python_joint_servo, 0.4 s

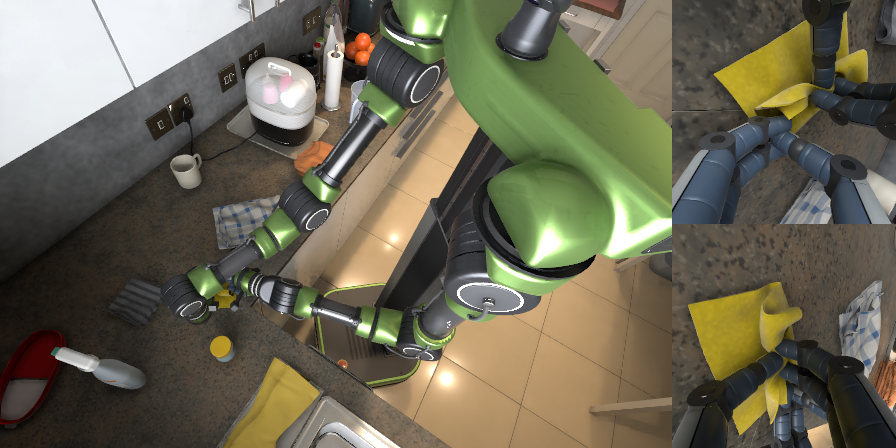R joints -30 37 49 -2 -87 128, 584 -23 942, -9 -66 -74, -10 -73 67, 0, tips 0 -9 144, 12 2 146, -12 1 146. L joints -28 -8 95 36 -12 143, 528 -39 931, 50 -35 -79, 65 -45 61, 0, tips 0 -3 141, 12 -2 144, -12 0 144. Torso joints 756. Base. Camera 370 386 1903, -16 -52 -84, -98 17 9
right.servo_j([-0.518, 0.639, 0.858, -0.030, -1.517, 2.227])
right.gripper.move(0.000)
right.move_thumb(0.000, -0.009, 0.144)
right.move_index(0.012, 0.002, 0.146)
right.move_middle(-0.012, 0.001, 0.146)
left.servo_j([-0.483, -0.139, 1.658, 0.626, -0.203, 2.499])
left.gripper.move(0.000)
left.move_thumb(0.000, -0.003, 0.141)
left.move_index(0.012, -0.002, 0.144)
left.move_middle(-0.012, 0.000, 0.144)
torso.move(0.756)
base.move(0.000, 0.000, 0.000)

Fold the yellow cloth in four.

right.move_thumb(0.000, 0.017, 0.128)
right.move_index(0.012, -0.019, 0.134)
right.move_middle(-0.012, -0.019, 0.134)
left.servo_j([-0.485, -0.136, 1.640, 0.661, -0.191, 2.464])
left.move_thumb(0.000, -0.022, 0.128)
left.move_index(0.012, 0.014, 0.136)
left.move_middle(-0.012, 0.017, 0.134)
